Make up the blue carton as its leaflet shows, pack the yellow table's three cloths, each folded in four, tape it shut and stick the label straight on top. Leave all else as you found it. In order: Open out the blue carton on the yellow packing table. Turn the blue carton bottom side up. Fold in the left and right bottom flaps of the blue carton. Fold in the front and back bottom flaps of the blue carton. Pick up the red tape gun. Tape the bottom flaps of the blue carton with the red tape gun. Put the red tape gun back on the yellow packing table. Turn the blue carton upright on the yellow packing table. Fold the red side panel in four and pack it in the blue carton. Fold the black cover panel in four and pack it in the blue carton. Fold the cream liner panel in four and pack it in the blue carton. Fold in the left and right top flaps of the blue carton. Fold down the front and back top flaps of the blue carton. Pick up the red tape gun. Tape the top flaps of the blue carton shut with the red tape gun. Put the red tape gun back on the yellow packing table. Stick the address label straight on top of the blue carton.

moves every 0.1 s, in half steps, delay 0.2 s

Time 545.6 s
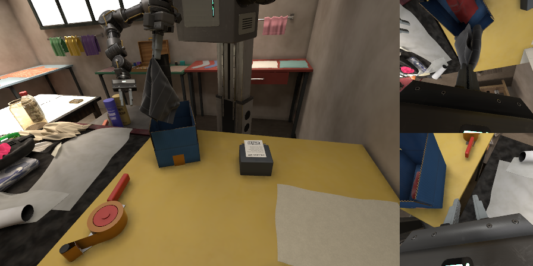C533 R404590460512574433407486467030e376504557 L461531416477595478570500428003e505436386

R513484485487492491500 L492498487506468509500
R513484485488492489500 L491498489507468510500e504496501
R512482487490492490500 L493498490507468510500e507486505
R513482485489492492500 L494498488509466509500e507480510
R516482484487494491500 L494498488507466507500e505486506
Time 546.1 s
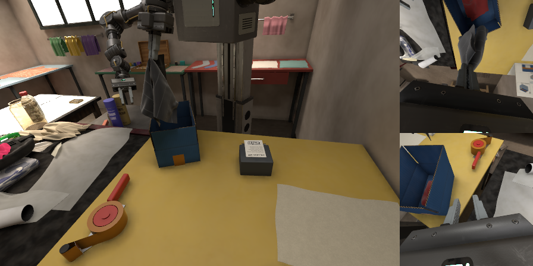C533 R408585456524564427408491462030e376506557 L458530412476594477588512454003e506435385

R515484486488494489500 L493500485509468509500e506498499
R512484487490494490500 L493502485509468509500
R510486485490492493500 L493504485509468509500
R512486487489492492500 L495504487509468509500
R512484487489494492500 L495502487510468510500
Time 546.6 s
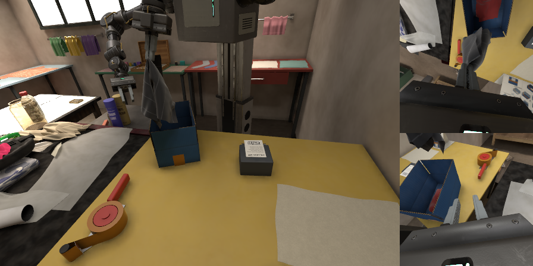C533 R411581453532556423410494458030e376507557 L457531409476594476596520480003e507435385

R512484487490494490500 L495502487511468508500
R512484487489494492500 L495504487510468507500
R514486488489494492500 L493504485509468509500
R511486488490494490500e499504487 L493504485509468509500
R511484488490492490500e499504487 L493502485509468509500
